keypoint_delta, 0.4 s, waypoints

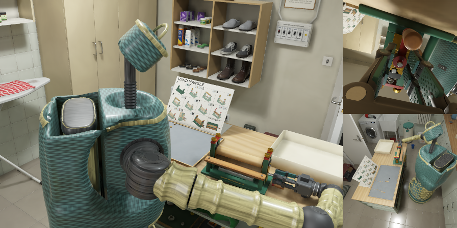R 524 841 1188, -87 0 50, -50 0 -87, 25. Base. Camera 908, 2 41 91, 100 -4 0

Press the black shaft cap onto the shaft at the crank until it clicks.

R499500501505500509495500490 B500500500
